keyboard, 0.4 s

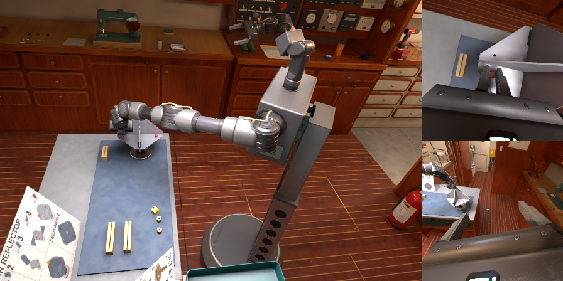R 207 601 1646, -93 35 -12, -24 -34 91, 110. L -337 1017 1197, -8 86 51, 99 0 16, 14. Base. Camera 2018, 8 64 76, 99 -13 0

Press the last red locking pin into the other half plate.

L> f9 x14
